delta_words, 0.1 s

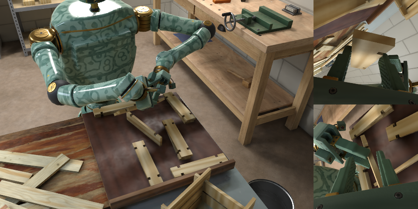R -16 651 884, 35 67 66, 23 62 -75, 36. L -20 704 937, -28 35 -89, 56 -69 -45, 45. Base. Camera 856, 0 61 79, 100 0 0

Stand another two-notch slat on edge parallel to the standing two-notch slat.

R left 1 down 12 away 11 tipnear 1 ccw 5 L down 1 away 9 tipnear 3 cw 8 tipright 5 close 10 B500500500
